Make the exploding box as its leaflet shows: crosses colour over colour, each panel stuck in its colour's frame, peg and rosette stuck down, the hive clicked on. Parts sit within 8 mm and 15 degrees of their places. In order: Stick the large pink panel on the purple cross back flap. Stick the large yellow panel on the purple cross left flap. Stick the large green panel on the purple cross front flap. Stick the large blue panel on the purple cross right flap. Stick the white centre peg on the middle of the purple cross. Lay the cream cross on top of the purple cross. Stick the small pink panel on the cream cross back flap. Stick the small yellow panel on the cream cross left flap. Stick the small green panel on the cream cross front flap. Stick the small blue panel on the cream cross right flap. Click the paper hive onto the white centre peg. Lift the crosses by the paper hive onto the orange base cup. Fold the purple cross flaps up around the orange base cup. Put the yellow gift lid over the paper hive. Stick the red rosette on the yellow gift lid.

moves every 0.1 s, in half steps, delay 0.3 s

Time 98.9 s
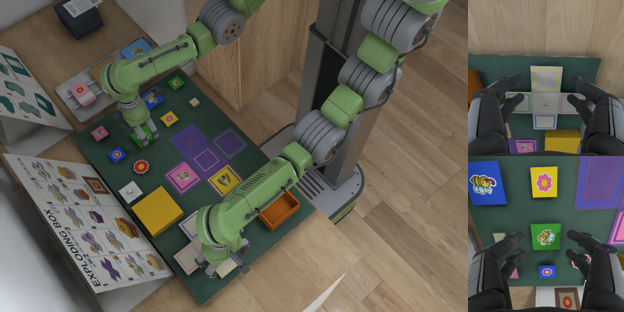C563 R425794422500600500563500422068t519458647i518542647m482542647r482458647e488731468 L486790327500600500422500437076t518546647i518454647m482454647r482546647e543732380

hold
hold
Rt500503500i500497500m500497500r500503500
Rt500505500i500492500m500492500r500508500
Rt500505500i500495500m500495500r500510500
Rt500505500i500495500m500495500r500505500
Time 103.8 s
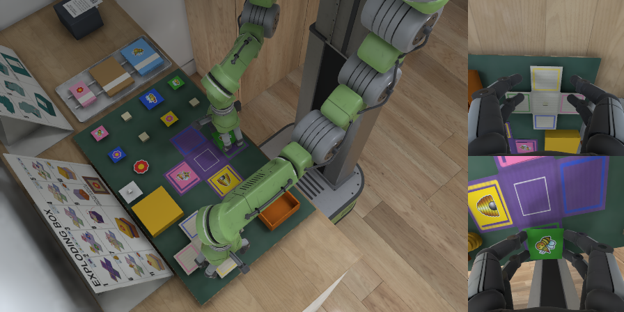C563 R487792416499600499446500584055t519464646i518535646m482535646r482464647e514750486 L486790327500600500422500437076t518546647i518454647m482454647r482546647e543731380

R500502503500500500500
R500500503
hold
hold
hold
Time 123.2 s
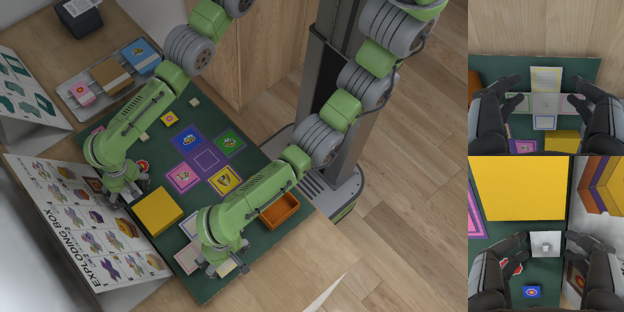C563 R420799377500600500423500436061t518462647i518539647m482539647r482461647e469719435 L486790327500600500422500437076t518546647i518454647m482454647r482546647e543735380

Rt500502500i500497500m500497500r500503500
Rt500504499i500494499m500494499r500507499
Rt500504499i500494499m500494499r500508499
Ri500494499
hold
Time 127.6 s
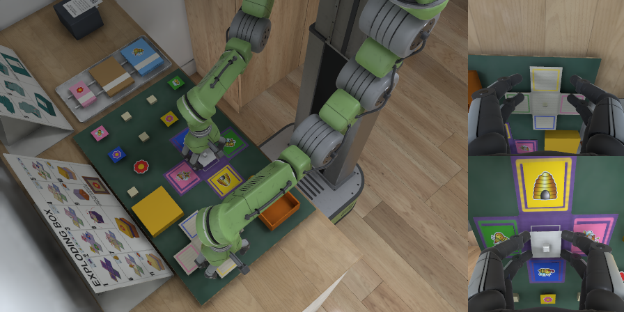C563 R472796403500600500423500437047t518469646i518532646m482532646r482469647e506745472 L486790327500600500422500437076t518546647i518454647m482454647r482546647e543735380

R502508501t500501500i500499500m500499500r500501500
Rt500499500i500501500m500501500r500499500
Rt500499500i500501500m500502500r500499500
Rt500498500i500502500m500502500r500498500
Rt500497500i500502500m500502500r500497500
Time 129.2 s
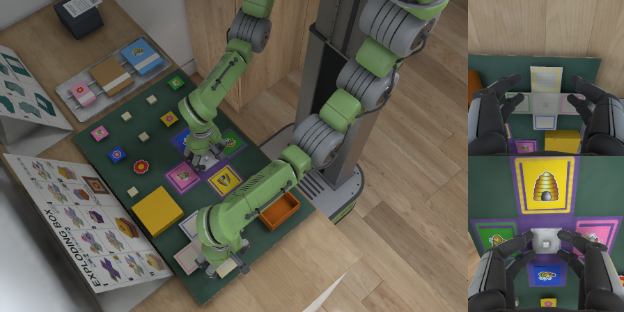C563 R473798403500600500423500437035t518474646i518525646m482525646r482475646e506745472 L486790327500600500422500437076t518546647i518454647m482454647r482546647e543735380

Rt500503500i500496499m500496499r500504499
R500498500t500501501i500500501m500500501r500499501
Rt500501500i500497500m500497500r500502500
Rt500502499i500496499m500496499r500504499
Rt500499500i500501500m500501500r500499500
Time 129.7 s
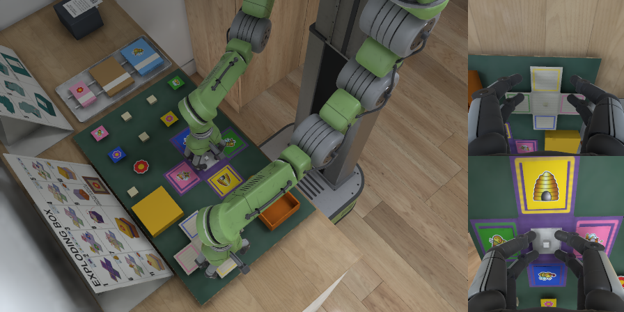C563 R473798402500600500423500437026t518479646i518520646m482521646r482480646e506745471 L486790327500600500422500437076t518546647i518454647m482454647r482546647e543735380

Rt500499501
R500502503t500499501i500503501m500503501
R500508503
R500512503
R502510501
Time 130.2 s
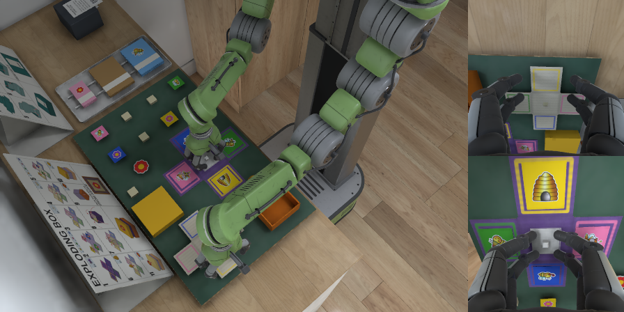C563 R473798402500600500423500437027t518478647i518521646m482521646r482479646e506745471 L486790327500600500422500437076t518546647i518454647m482454647r482546647e543735380

R500512503
Rr500499501
hold
hold
R502494504t500501500i500501501m500501501 L500518500
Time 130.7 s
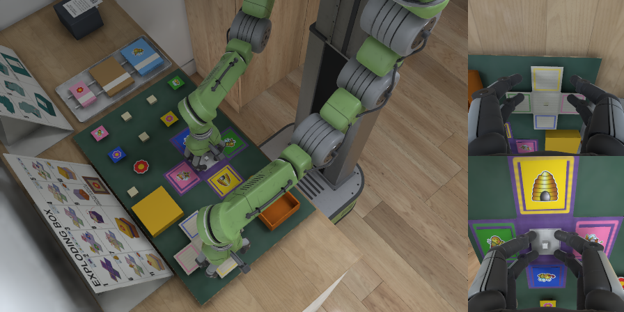C563 R473799402500600499423500437027t518478647i518521646m482521646r482479646e506746471 L486790328500600500422500437076t518546647i518454647m482454647r482546647e542735380

R495476506500496500500t500498500i500505501m500505501r500496501 L500534500
R461464512499480502500t500491500i500510500m500510500r500490500 L502542501
R428464521499460502500t500488500i500511500m500511500r500489500 L502538504t500497500i500503500m500503500r500497500
R408478530500448500500 L502524504t500492500i500508500m500508500r500492500
R398490533500444500500t500496500 L500508503t500498500i500503500m500503500r500497500
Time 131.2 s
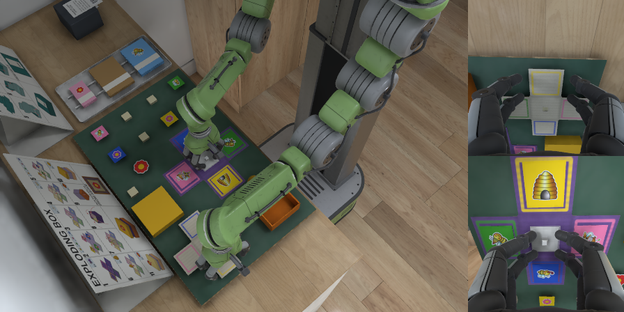C563 R469795403500600500426500432034t518475647i518525647m482525647r482475647e505745471 L486796327500600500422500437076t518546647i518454647m482454647r482546647e543737380

R395496533502442501500 Lt500496500i500506500m500506500r500494500
R395496533502440501500 Lt500497500
R396496531500440503500 Lt500495500i500505500m500505500r500495500
R396496531499442502500 Lt500499500i500502500m500502500r500498500
R396496531500442503500 Lt500497499i500506499m500506499r500495499
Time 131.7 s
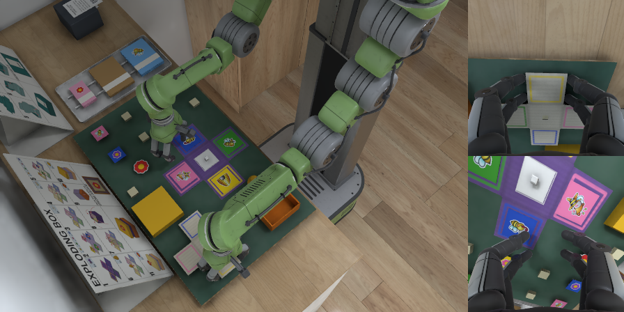C563 R443792411501600500469500405050t518467647i518533647m482533647r482467647e494743467 L486799327500600500422500437063t518540647i518460647m482460647r482540647e543737380

R395496530500440503500
R395496530500440503500
R396496531499442502500 Li500504500
R398496530500442503500 Lm500504500r500495500
R402496528500444503500
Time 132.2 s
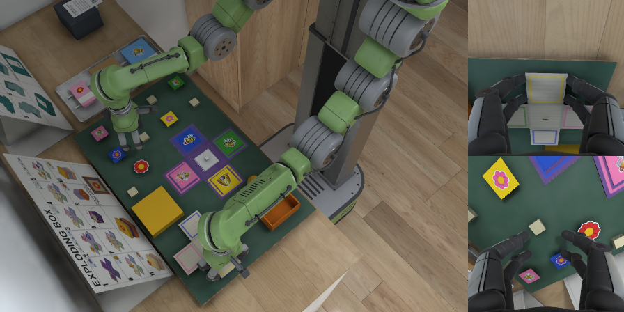C563 R415791419501600500522500403051t518467647i518533647m482533647r482467647e478739463 L486799327500600500422500437061t518539646i518461646m482462646r482539646e543737380

R421496523500456503500
R448496516499470502500
R478496508500484503500
R496496502500494503500
hold
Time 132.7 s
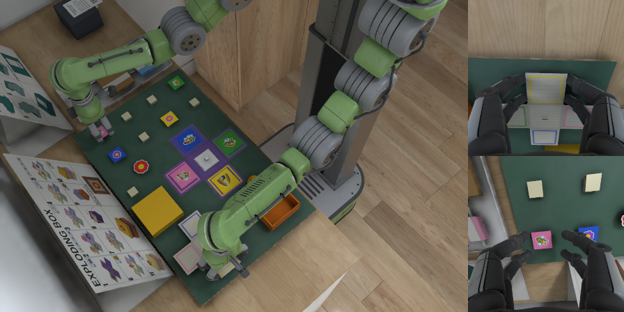C563 R392791426501600500561499421051t518467647i518533647m482533647r482467647e461730461 L486799327500600500422500437061t518539646i518461646m482461647r482539647e543738380

R503498500
hold
hold
hold
R503498500
hold
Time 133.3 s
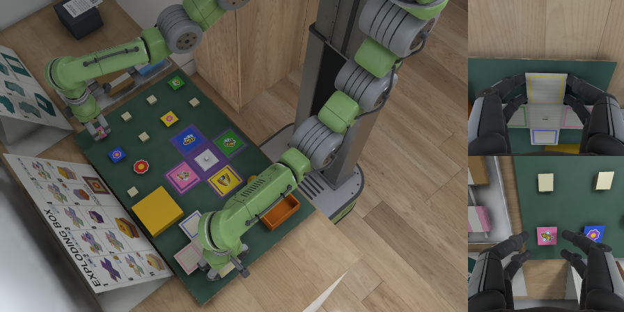C563 R391791426500600500563500422051t518467647i518533647m482533647r482467647e461729461 L486799327500600500422500437061t518539646i518461646m482461647r482539647e543738380

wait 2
L505498504
L508496506
L511492506
L509486505
L505472504
L502458507
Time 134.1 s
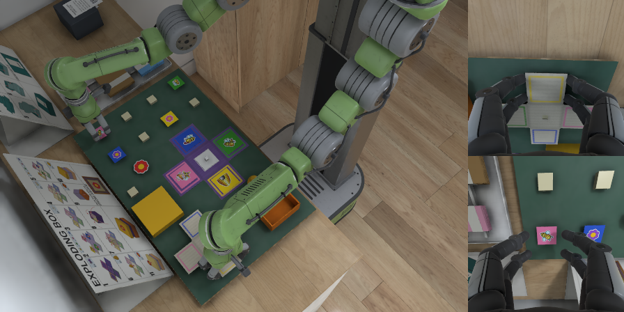C563 R391791426500600500563500422051t518467647i518533647m482533647r482467647e461729461 L487799328500600500423500437061t518539646i518461646m482461647r482539647e544738381

L499450536
L495452569
L494470596
R503498503 L492488610
L493498616
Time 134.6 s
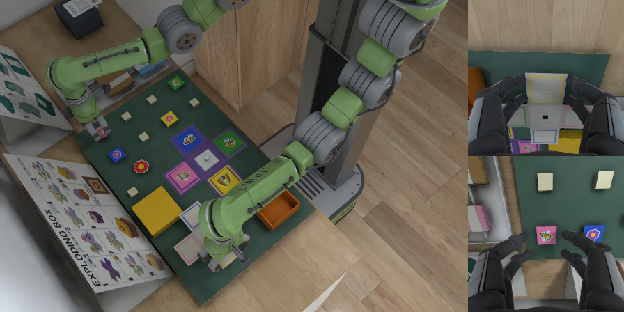C563 R391791425500600500563500422051t518467647i518533647m482533647r482467647e461729461 L487789335500600500422499437061t518539646i518461646m482461647r482539647e546738385

L493500616
L493500613
L493500613
L494502614
L495504610
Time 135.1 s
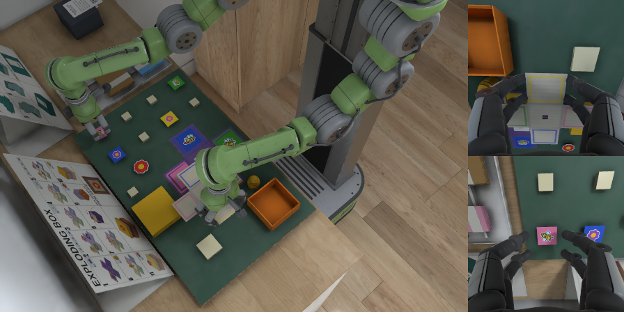C563 R391791426500600500563500422051t518467647i518533647m482533647r482467647e460729461 L484787365500600499423499437061t518539646i518461646m482461647r482539647e552742399

L496520587
L496538561
L499546530
L501542508
L503526503
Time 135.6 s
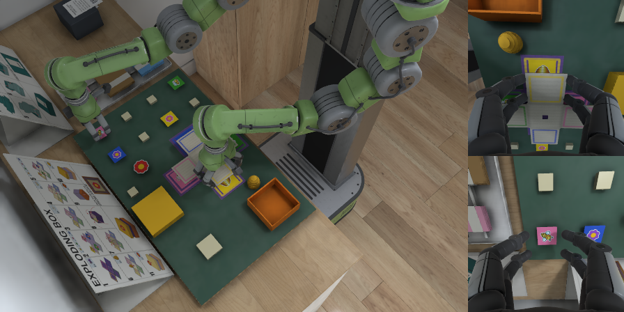C563 R391791426500600500563500422051t518467647i518533647m482533647r482467647e460729461 L483790388500600499423500437061t518539646i518461646m482461647r482539647e556744406

hold
L503498500
hold
hold
hold
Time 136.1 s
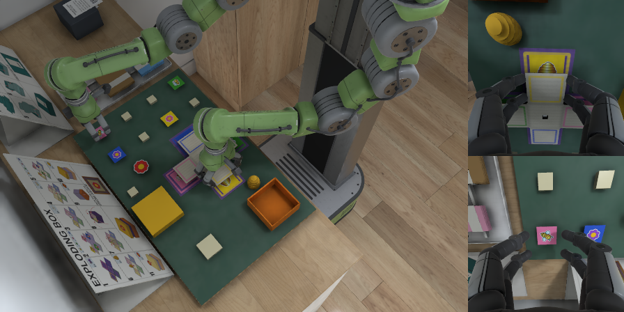C563 R391791426500600500563500422051t518467647i518533647m482533647r482467647e460729461 L483797391500600500422500437061t518539646i518461646m482461647r482539647e557747407

hold
L503500500
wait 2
L503498500
hold
L504500498
hold
L504502498
L504506498
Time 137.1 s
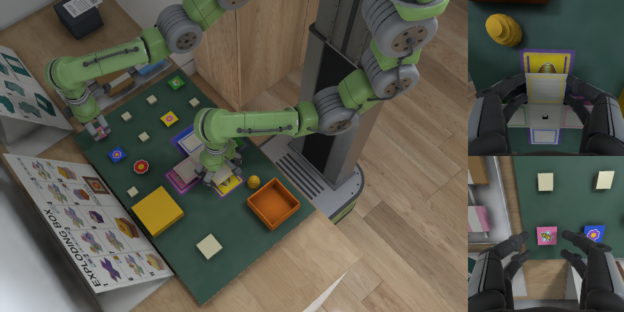C563 R391791426500600500563500422051t518467647i518533647m482533647r482467647e460729461 L483797390500600500422500437061t518539646i518461646m482461647r482539647e557747407

L504508498t500499500i500502500m500503500r500498500
Lt500499500i500501500m500501500r500499500
Lt500501500i500499500m500499500r500501500
Lt500502500i500498500m500498500r500502500
Lt500503500i500497500m500497500r500503500
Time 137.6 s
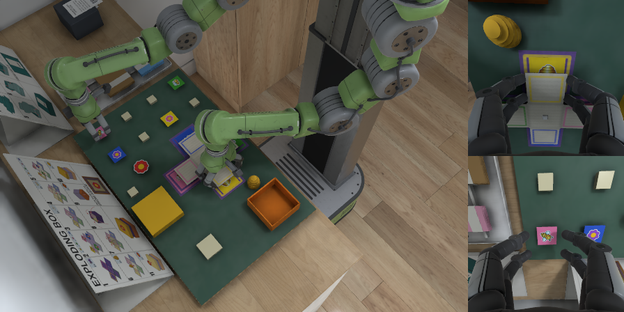C563 R391791426500600500563500422051t518467647i518533647m482533647r482467647e460729461 L483799390500600500423500437062t518539646i518461646m482461647r482539647e558748407

Lt500503500i500497500m500497500r500503500
Lt500504500i500496500m500496500r500504500
L502500501
hold
hold
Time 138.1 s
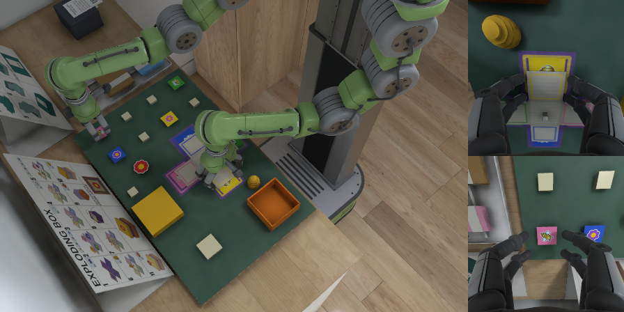C563 R391791426500600500563500422051t518467647i518533647m482533647r482467647e460729461 L483799390500600500423500437071t518544646i518457647m482457647r482543647e558748407

L503498500
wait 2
R506514499 L503480500
R507530501 L504460498500502500500t500503500i500497500m500497500r500503500
R507538501 L511444480503508503500t500508500i500492500m500492500r500508500
R504534501t500503500i500497500m500497500r500503500 L521440458506514502500t500513500i500487500m500487500r500513500
R506522499t500505500i500495500m500495500r500505500 L533456429509520505500t500515500i500483500m500483500r500517500
Rt500505500i500495500m500495500r500505500 L542482411512526507500t500518500i500482500m500482500r500518500
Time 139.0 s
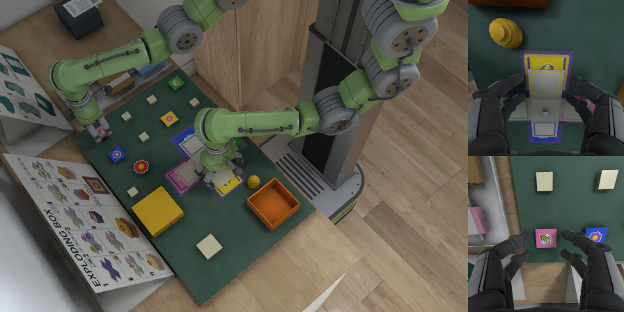C563 R392795426500600500563500422051t518467647i518533647m482533647r482467647e461730461 L483794389500600500422500438076t518546646i518454647m482454647r482546647e558746407

Rt500505500i500495500m500495500r500505500 L547496399514530509500t500512500i500487500m500487500r500513500
Rt500505500i500495500m500495500r500506500 L545496398514532509500t500506500
Rr500506500 L544496399513532506500t500502500
Rt500503499i500496499m500496499r500504499 L544496399515532504500
Rt500504498i500495498m500495498r500505498 L546496400515532504500
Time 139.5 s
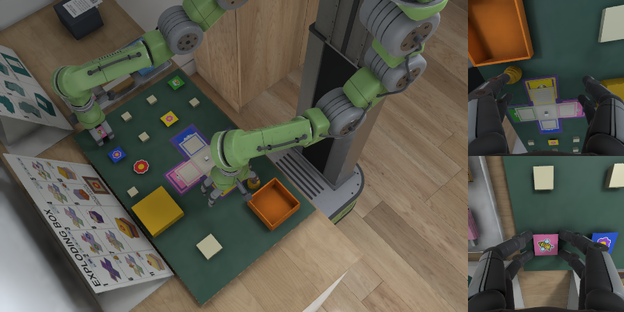C563 R392799426500600500563500422039t518472647i518528647m482527647r482470647e461731461 L492786369495599512410500456122t518569647i518431647m482431647r482569647e560742400

L546494400515530504500
Rt500504499i500496499m500496499r500504499 L546494400513530503500
R503500503 L544496402514532501500
L543496401514532501500
L541496407513530500500
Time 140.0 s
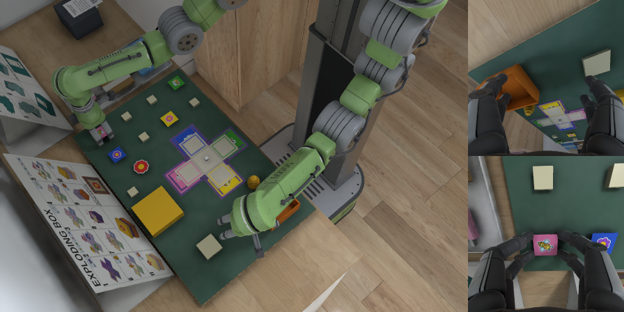C563 R392799425500600500563500422037t518473646i518526646m482526646r482473646e461731461 L504785342495596528401500483124t518570647i518430647m482430647r482570647e554732382

L534496427510522500500
L524496452506516499500
L512498479
L504498495
L502498504500500500500
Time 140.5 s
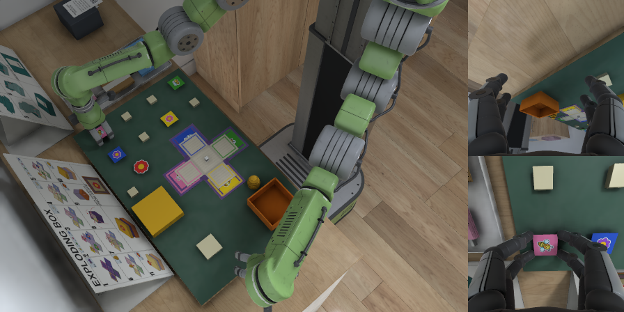C563 R392799425500600500563500422037t518473646i518526646m482526646r482473646e461731461 L514784319503591540400500508124t518570647i518430647m482430647r482570647e549719361

hold
hold
hold
hold
hold
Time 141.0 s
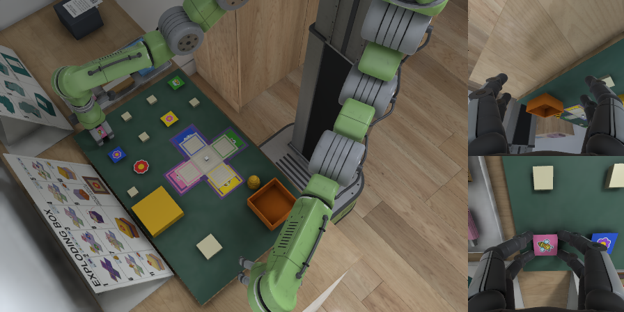C563 R392799425500600500563500422037t518473647i518526646m482526646r482473646e461731461 L515784318504591541401500510124t518570647i518430647m482430647r482570647e549718360

L502498504
hold
L500498503
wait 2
R504498498
R507496495
R508492494
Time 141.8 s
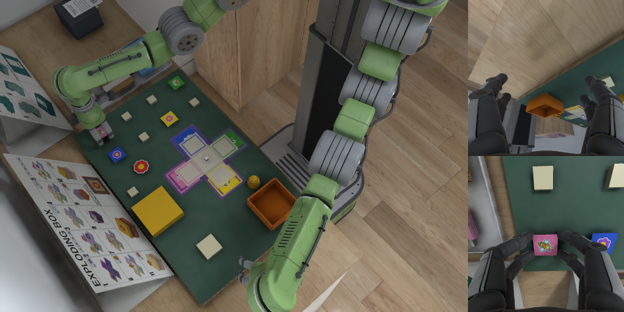C563 R392799425500600500563500422037t518473647i518526646m482526646r482473646e461731461 L514784318504591541400500510124t518570647i518430647m482430647r482570647e549718360

R509486492
R509472495
R518462494
R546466481
R580480465e551532495
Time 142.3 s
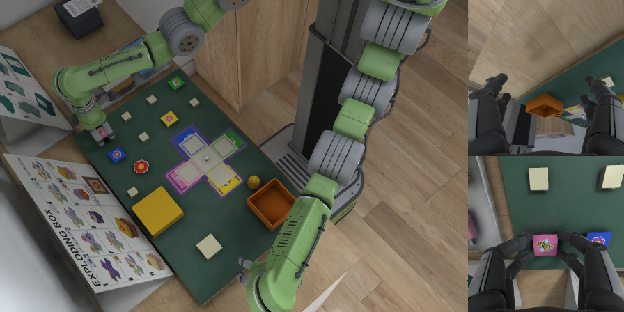C563 R394797424500600500563500422037t518473647i518526646m482525646r482472646e462731461 L514784318504591541400500510124t518570647i518430647m482430647r482570647e549718360

R598492456e561538496
R602496455e561532496
R602498455e556526495
R603500453
R603502453
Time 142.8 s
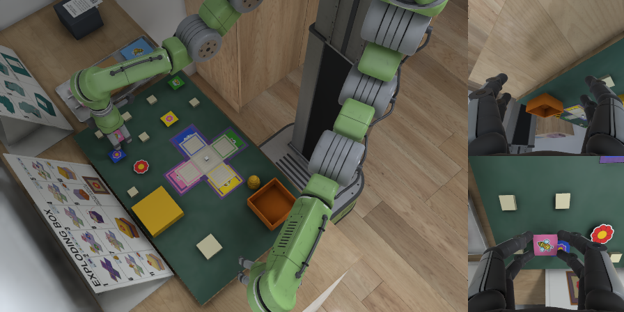C563 R413792415499600500563500422037t518473647i518526646m482525646r482472646e476739460 L514784318504591541400500510124t518570647i518430647m482430647r482570647e549718360

R602500455
R602500455
R602500455
R602500455
R595502457
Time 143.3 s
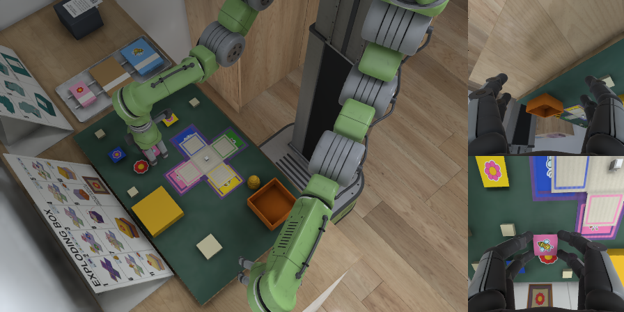C563 R439792402499600500563501422037t518473647i518526646m482525646r482472646e490744460 L514784318504591541401500510124t518570647i518430647m482430647r482570647e549718360

R569512469
R542522483
R518516494
hold
hold
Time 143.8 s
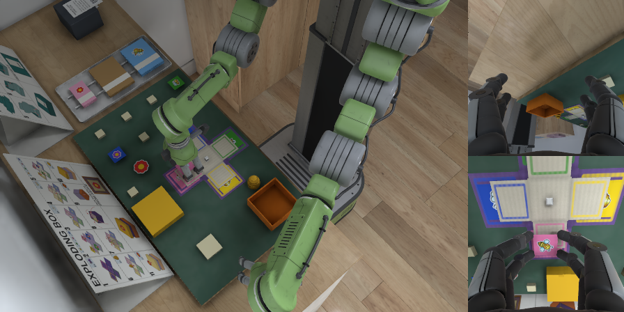C563 R460794392499600500563501422037t518473647i518526646m482525646r482472646e498745459 L515784318504591541401500510124t518570647i518430647m482430647r482570647e549718360

hold
hold
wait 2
R499498504
hold
hold
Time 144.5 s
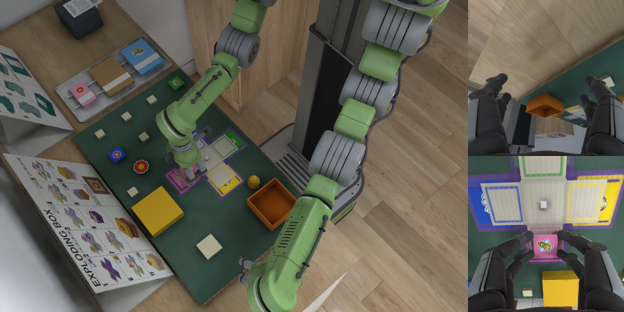C563 R461795392500600500563500422037t518473647i518526646m482525646r482472646e498745459 L515784318504591541400500510124t518570647i518430647m482430647r482570647e549718360

hold
R500504503
R502510501
R502514501500498500500
R500514503t500503499i500497499m500497499r500503499
Rt500501500i500499500m500499500r500501500
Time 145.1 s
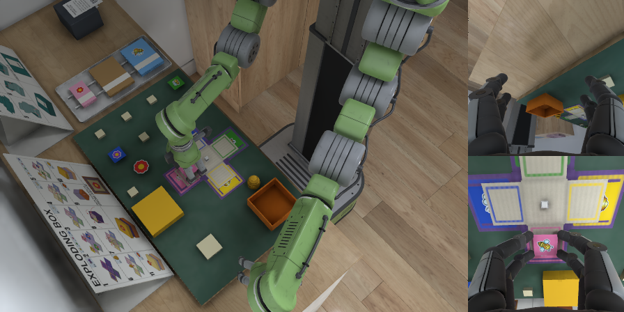C563 R461796392500600500563500422037t518473647i518526646m482525646r482472646e498745459 L515784318504591541400500510124t518570647i518430647m482430647r482570647e549718360

Rt500499500i500501500m500501500r500499500
Rt500498500i500501500m500501500r500498500
Rt500498500i500502500m500502500r500498500
Rt500498500i500502500m500502500r500498500
Rt500503500i500497500m500497500r500503500
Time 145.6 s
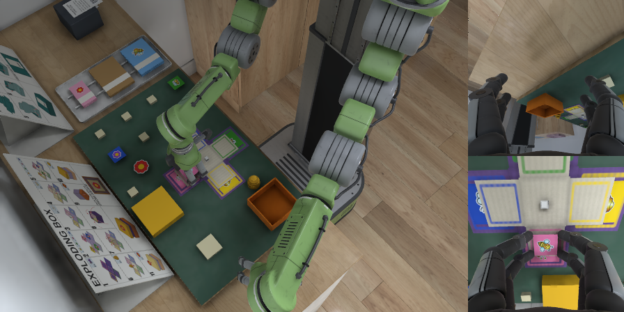C563 R461798392500600500564500423039t518472647i518527647m482526647r482472647e498746459 L514784318504591541400500510124t518570647i518430647m482430647r482570647e549718360

R502496501t500509500i500494500m500495500r500509500
R502492501t500511500i500494500r500511500
Rt500505500i500495500m500495500r500505500
Rt500504500i500495500m500495500r500505500
Rt500501500i500499500m500498500r500501500
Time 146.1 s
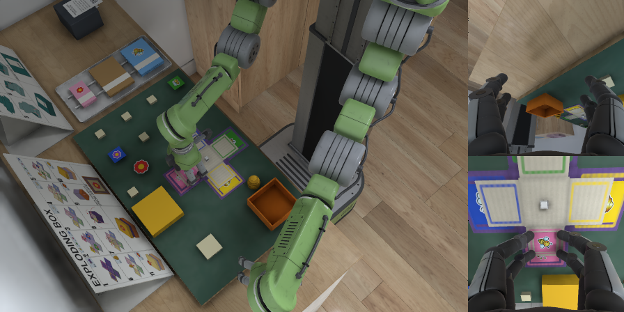C563 R461797392500600500564500423029t518478647i518523647m482524647r482477647e498745459 L514784318504591541400500510124t518570647i518430647m482430647r482570647e549718360

Rt500505499i500496499m500496499r500506499
Rt500501500i500498500m500498500r500501500
R500504503t500503499i500496499m500496499r500504499
R500508503t500498500i500500501m500499500r500499500
R500510503
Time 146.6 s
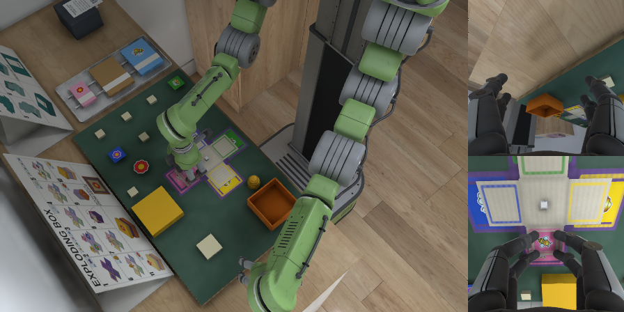C563 R461797392500600500564500423019t518483646i518518646m482519646r482483646e498745459 L514784318504591541400500510124t518570647i518430647m482430647r482570647e549718360

R500508503i500501501m500501501
Rr500498501
Rt500499501i500502501
Rm500502501
Rt500498501i500503501
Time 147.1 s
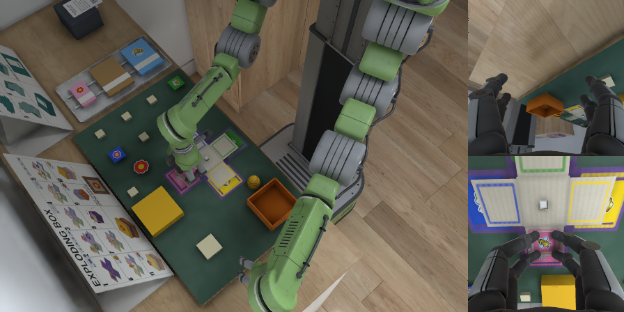C563 R461798392500600500564500423018t518483646i518516646m482517646r482483646e498746459 L515784318504591541400500510124t518570647i518430647m482430647r482570647e549718360

R501506506t500498501m500503501r500498501
R499492507
R497474513t500495501i500507501m500506501r500494501
R485464540t500490500i500510500m500510500r500490500
R474468572t500487500i500513500m500513500r500487500
R468482595t500489500i500511500m500511500r500489500
R463490602e509518552 Le497498497
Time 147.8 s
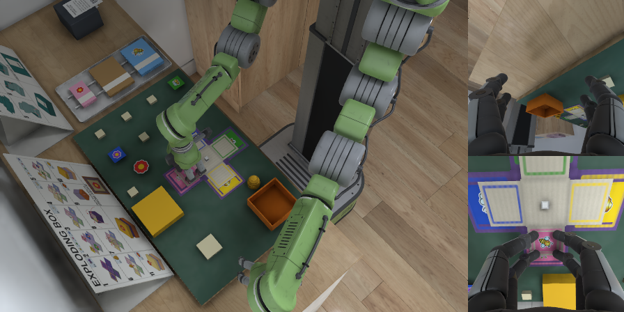C563 R460795393500600500564500423026t518479647i518521647m482521647r482479647e498745461 L514785317504591541400500510124t518570647i518430647m482430647r482570647e549718360

R462496603
R461498600
R463498599
R465496593502502501500
R473496576
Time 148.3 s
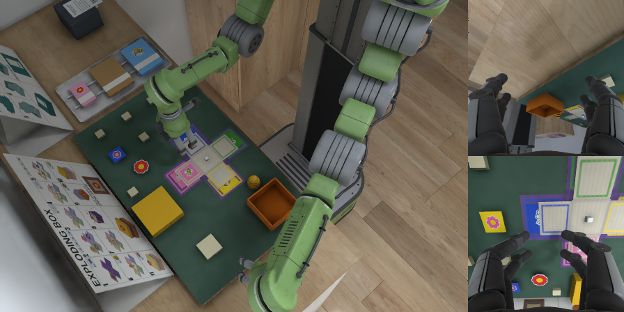C563 R451791418500600499564499423050t518467647i518533647m482533647r482467647e502749475 L515784318504591541400500510124t518570647i518430647m482430647r482570647e549718360

R482498553
R490500528
hold
hold
hold
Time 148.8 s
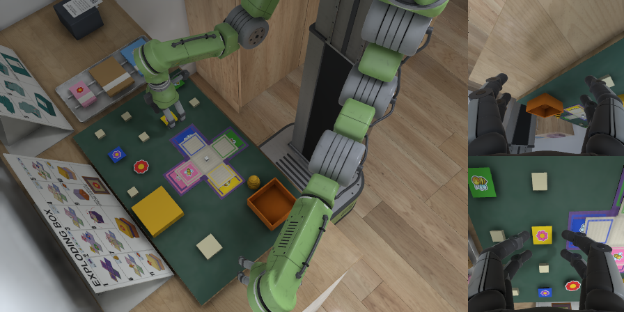C563 R444791436500600499563500422051t518467647i518533647m482533647r482467647e504750481 L514784318504591541400500510124t518570647i518430647m482430647r482570647e549718360

hold
hold
R502514504
R503532503
R503540503498500499500
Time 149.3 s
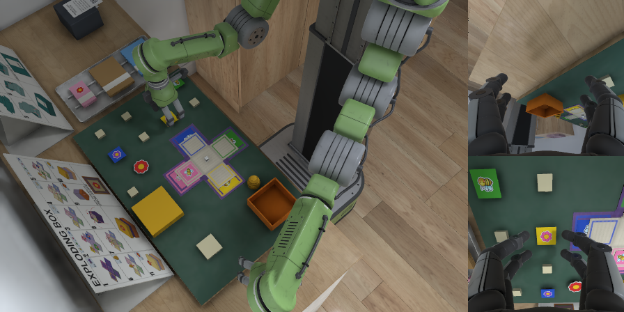C563 R444791437500600500563500422051t518467647i518533647m482533647r482467647e504750481 L514784318504591541401500510124t518570647i518430647m482430647r482570647e549718360

R503536503
R502522501500500500500
hold
hold
Rt500504500i500497500m500497500r500503500
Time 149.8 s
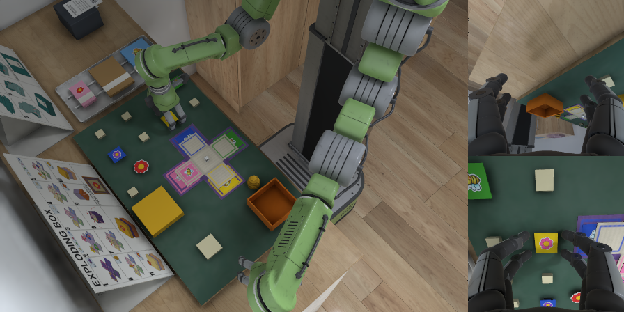C563 R444799437500600500563500422051t518467647i518533647m482533647r482467647e505752482 L514784318504591541400500510124t518570647i518430647m482430647r482570647e549718360

Rt500506500i500495500m500495500r500505500
Rt500506500i500495500m500495500r500505500
Rt500506500i500494500m500494500r500506500
Ri500494500m500495500r500505500
Rt500504499i500495499m500495499r500505499
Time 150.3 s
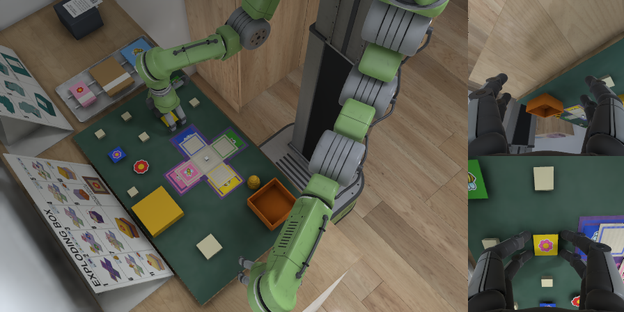C563 R444799437500600500563500422043t518471647i518530647m482530647r482470647e505752482 L514784318504591541400500510124t518570647i518430647m482430647r482570647e549718360

Rt500504498
hold
R502500501
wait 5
R502502501
hold
hold
R504500498
R507498495
R508494494
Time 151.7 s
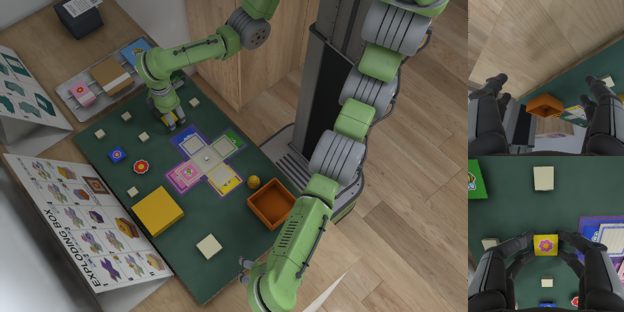C563 R444799437500600500563500422037t518474646i518526647m482526647r482473647e505752482 L514784318504591541401500510124t518570647i518430647m482430647r482570647e549718360

R508488494
R507474495500498500500
R510464490500490500500
R531468466500464500500
R552480439500438500500
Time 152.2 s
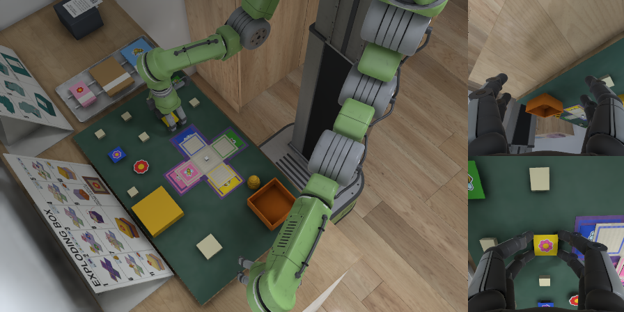C563 R445798436500600500563500422037t518474646i518527647m482526647r482473647e505751481 L514784318504591541401500510124t518570647i518430647m482430647r482570647e549718360

R564490426500424500500
R568496421498420499500
R569500419500420497500
R569498419498418499500
R569498419498418499500
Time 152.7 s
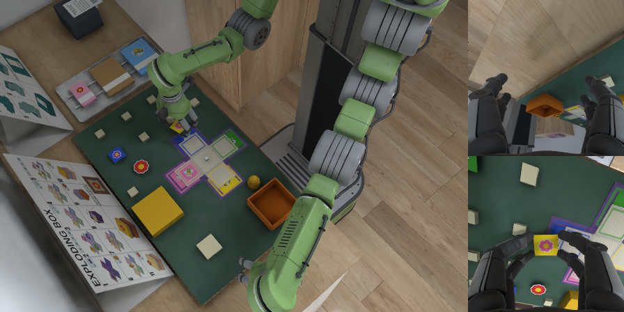C563 R454792424499600500588501452037t518474646i518527647m482526647r482473647e506750479 L514784318504591541401500510124t518570647i518430647m482430647r482570647e549718360

R570500421498420499500
R568500421498420499500
R564502426498424499500
R547510446498444499500
R527518470498468499500
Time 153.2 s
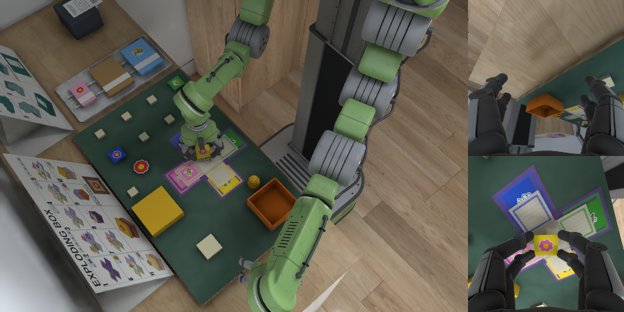C563 R474792400500600501595500531037t518474646i518527647m482526647r482473647e505749467 L514784318504591541401500510124t518570647i518430647m482430647r482570647e549718360

R510514490498486499500
hold
R500500503
hold
R500498503
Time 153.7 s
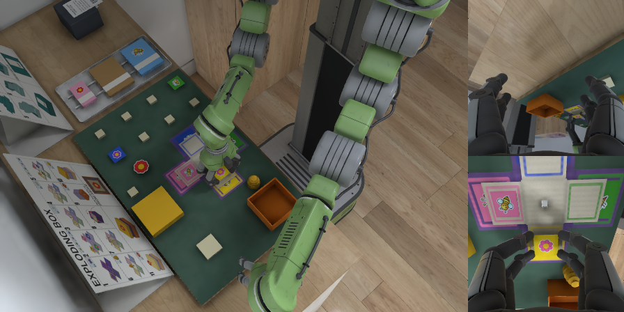C563 R483795390500600501577499564037t518474646i518527647m482526647r482473647e506749461 L515784317504591541400500510124t518570647i518430647m482430647r482570647e549718360

R500498503
R500504503499500502500
R499510504
R499512504
R499512504t500502500i500497499m500497499
